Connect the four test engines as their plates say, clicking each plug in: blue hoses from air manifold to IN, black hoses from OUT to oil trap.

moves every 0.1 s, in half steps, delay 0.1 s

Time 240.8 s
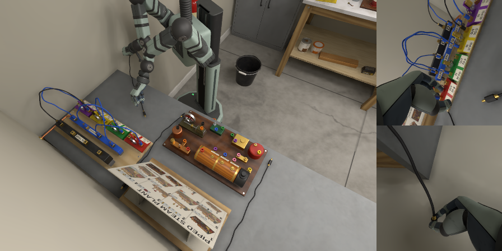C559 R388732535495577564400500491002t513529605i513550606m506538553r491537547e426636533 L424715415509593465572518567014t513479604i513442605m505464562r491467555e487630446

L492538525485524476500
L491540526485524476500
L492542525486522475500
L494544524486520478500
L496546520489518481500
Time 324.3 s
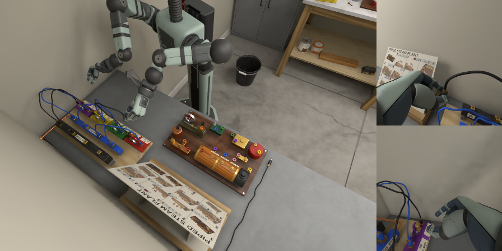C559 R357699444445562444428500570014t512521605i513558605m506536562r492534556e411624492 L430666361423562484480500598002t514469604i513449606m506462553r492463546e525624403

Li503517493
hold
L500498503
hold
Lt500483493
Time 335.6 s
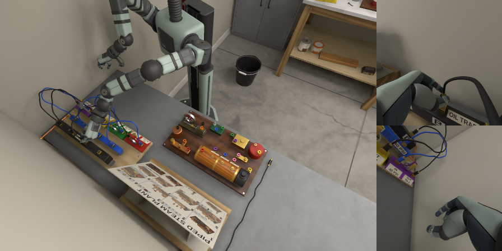C559 R364711481469594517407474473014t512521605i513558605m506536562r492534556e411613506 L363707359423561484480500598004t514471604i513448605m506462553r492463546e455652411

Lt499505500i499497500m500500505r500501504
Lt499504500m500500505r500501504
Lr500501505
Lt499501500m499502504r500501504
Lt499499500i500502500m499501505r500502505
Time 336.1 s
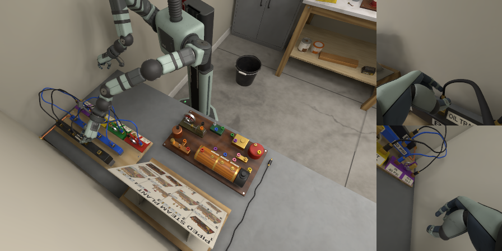C559 R364711481469594517407474473014t512521605i513558605m506536562r492534556e411613506 L363706358423561484480500598011t513477604i512444605m506462558r492465552e455651411

L504498502t499496500i500505500r500501503
L506498500
L506496500t500496500i501506500
Lt500497500i501506500
Lt500497500i501506500
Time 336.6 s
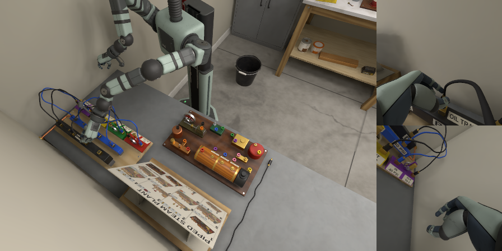C559 R364711481469594517407474473014t512521605i513558605m506536562r492534556e411613506 L364706358423561484480500598004t513473604i513450606m505463562r492466556e455651410

L503500503t500497500i501506500
L503502503t500497500i501506499
L501506504t500499500i500502499
L501510504t500493498i501509497m500500499r500500499
L501516504t501486495i502516494m500500497r500500497
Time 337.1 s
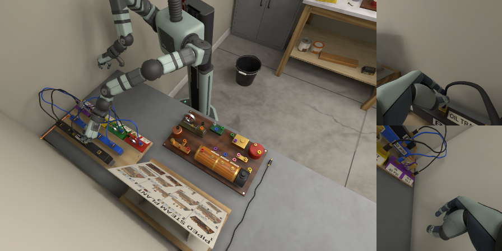C559 R364711481469594517407474473014t512521605i513558605m506536562r492534556e411613506 L364706358422561484480500598000t513471605i514454606m505463562r492466556e455651410

L501520504t502481493i504520491
L502524506i502519491m500500497
Lt499480492m500500497r500500498
L504522502502500496500r500500498
Li504519491m500500497r500500498
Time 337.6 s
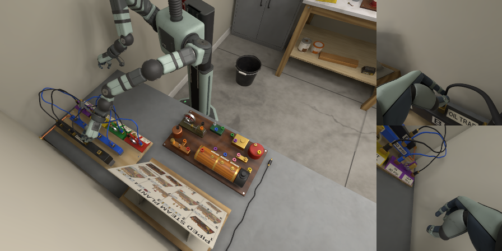C559 R364711482469594516407474473014t512521605i513558605m506536562r492534556e411613506 L363707359422560483480501598000t513471605i514456606m505463558r492466552e455652410

hold
Lm500500498r500500498
L503530500m500500498
L506540498
L506544498m500500498r500499498
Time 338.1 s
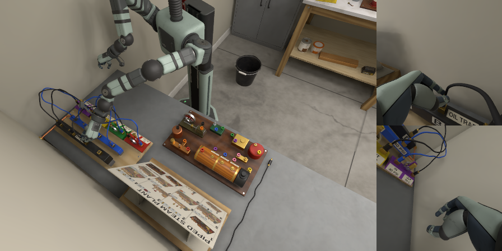C559 R364711482469594516407474473014t512521605i513558605m506536562r492534556e411613506 L363707359421559483479501598000t514471604i514456605m505463555r492466549e455653410

L503542497
L503538500
L503536503
L501530502m500499499r500499499
L501520502
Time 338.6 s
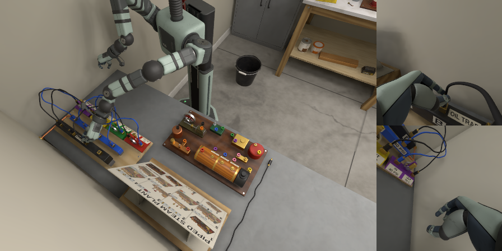C559 R364711482469594516407474473014t512521605i513558605m506536562r492534556e410613506 L364709358421559483479501598000t516471604i514457605m505463553r492465548e455654410

L503510500
L502502499
L502500499
hold
L503502500
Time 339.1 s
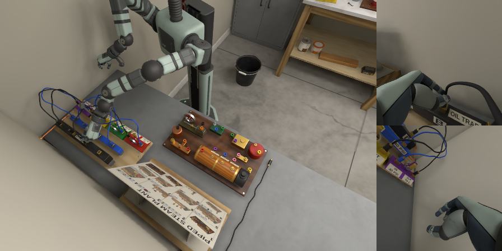C559 R364711481469594517407474473014t512521605i513558605m506536562r492534556e411613506 L364708358423561484480500598000t515471604i514457605m505462552r492464547e455652410

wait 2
Lt499486495i502512494m500500502r500500502
Lt498498499i500498499m500501505r500501504
Lt497507500i499488500m500503507r500501504
Lt498509500i499486500m500501504r500502506
Lt498509500i499487500m500500502r500501505
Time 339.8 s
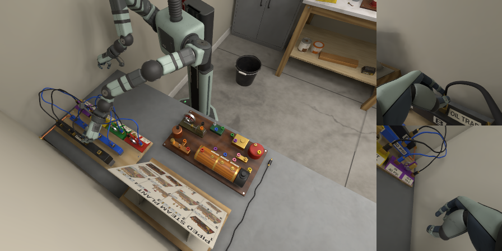C559 R364711481469594517407474473014t512521605i513558605m506536562r492534556e411613506 L364709358423562484480500598004t514474604i513451605m505464558r492465551e455652410

Li500494500m500500502
Lt500501500i500499500m500500502r500500502
Lt500499500m500500502
L503496503m500500502
L505496503
L511490507
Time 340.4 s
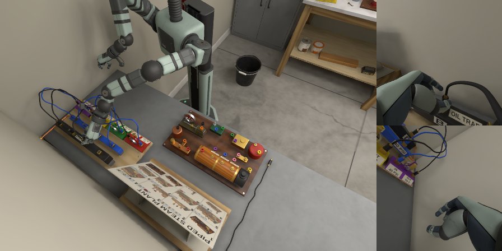C559 R364711481469594517407474473014t512521605i513558605m506536562r492534556e411613506 L364709358423562484480500598014t513479604i513442605m505464561r492466556e455652410

L518482511m500499501
L524470516
L528462518
L533450520
L534440521
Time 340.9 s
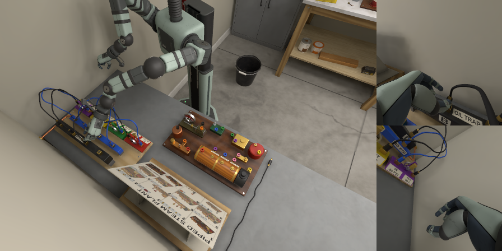C559 R364711481469594517407474473014t512521605i513558605m506536562r492534556e411613506 L369703361423561484480500598014t513479604i513442605m505463562r492466556e460645408

L535428520
L534418521
L534414521
L535412520
L531420521
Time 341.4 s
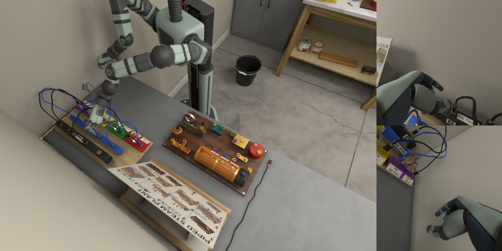C559 R364711481469594517407474473014t512521605i513558605m506536562r492534556e411613506 L378684366423561484479500598014t513479604i513442605m505463562r492466556e471631408

L528432518
L520452514
L512466508
L507482505
hold
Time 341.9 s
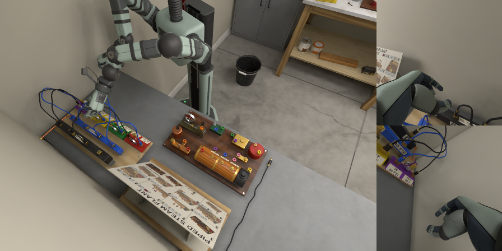C559 R364711481469594517407474473014t512521605i513558605m506536562r492534556e411613506 L384668369423561484480500598014t513479604i513442605m505463562r492466556e479622411

hold
hold
B496508505
B489521514
B483532522
